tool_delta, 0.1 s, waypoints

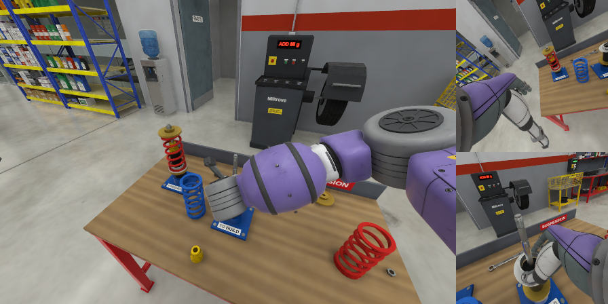R 25 393 379, -30 75 59, 89 0 45, 32, tips 15 15 124, 15 78 125, 6 46 62, -10 43 55. L -425 178 172, 0 100 0, 0 0 -100, 96, tips 15 12 123, 21 -106 124, 4 -106 125, -13 -107 122. Base. Head 0 36. Camera 603, 0 58 81, 100 0 0

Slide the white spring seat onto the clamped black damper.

R494499506500500500485t502516498i502486498m500500500r500500500 L500500500 B500500500 E505500
